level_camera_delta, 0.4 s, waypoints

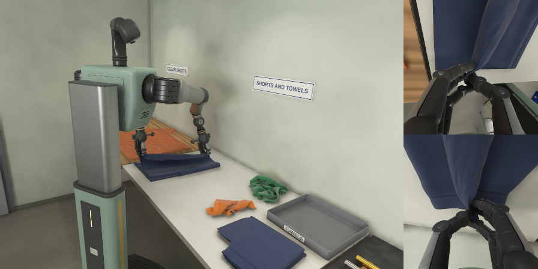R 66 658 1678, 28 96 -5, -55 20 81, 0, tips 0 -2 141, 23 3 144, 0 16 148, -23 -4 142. L -345 623 1532, 11 98 -15, 54 -18 -82, 0, tips 0 4 142, 23 -2 144, 0 -14 148, -23 4 141. Base. Camera 722, 1 30 95, 100 -5 0

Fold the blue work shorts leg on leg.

R499509502498500498501t500516490i500493497m500480492r500500500 L492533509498500500499t500484491i500507497m500520492r500500500 B500500500
